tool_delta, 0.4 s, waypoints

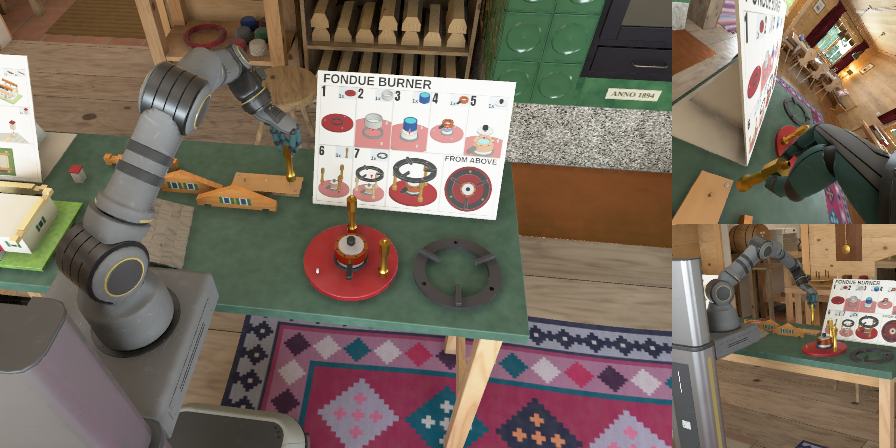R -129 786 938, 0 100 1, 87 0 -49, 9, tips 13 24 104, 13 53 105, 6 37 54. Base. Camera 936, -2 74 67, 100 3 0

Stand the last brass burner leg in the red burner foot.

R383617485499499485491t501511497i502489497m500500500 B500500500
